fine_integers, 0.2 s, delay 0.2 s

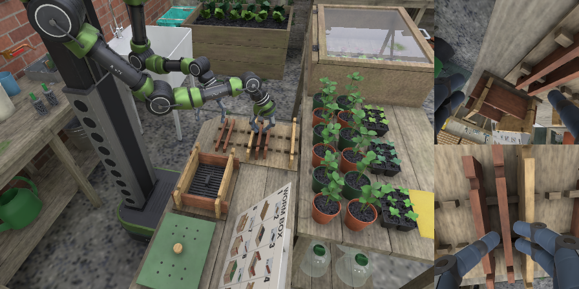R 632 33 100, -6 0 -100, -100 -2 6, 16, tips 0 -17 145, 12 17 146, -12 17 146. L 399 43 109, 2 -62 -78, 90 35 -25, 100, tips 0 59 146, 12 -57 147, -12 -58 146. Base. Camera 697 -822 864, -21 67 -71, 97 26 -4
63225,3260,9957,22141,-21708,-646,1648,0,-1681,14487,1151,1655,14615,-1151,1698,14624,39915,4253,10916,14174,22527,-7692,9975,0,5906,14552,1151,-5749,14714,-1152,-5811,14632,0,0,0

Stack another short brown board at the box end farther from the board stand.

63211,3290,8783,22225,-21605,-513,1539,0,-1703,14548,1151,1560,14706,-1152,1554,14713,39923,4246,10912,14175,22528,-7690,10001,0,5903,14552,1151,-5786,14709,-1151,-5821,14623,11,17,3
